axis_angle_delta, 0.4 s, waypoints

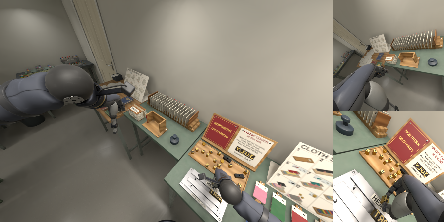R 319 -287 928, -4 3 -100, 85 -53 -5, 7, tips 15 31 124, 16 61 125, 7 45 63, -10 42 56, -22 42 51. L 457 144 1320, 0 0 -100, -100 0 0, 96, tips 15 12 123, 21 -106 124, 4 -106 125, -13 -107 122, -28 -104 102. Base. Camera 134 -8 1616, 76 -7 -64, -10 -100 0

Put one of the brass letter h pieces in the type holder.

right position: -1.4 2.9 -1.5; rotation: 0.16 0.22 -0.96 16.8; gripper: 0.0; thumb: 0.1 1.3 -0.4; index: 0.2 -1.1 -0.4; middle: 0.0 -0.1 0.1; ring: 0.0 0.0 0.0; little: 0.0 0.0 0.0
left position: 0.1 0.0 0.0
base: 0.0 0.0 0.0
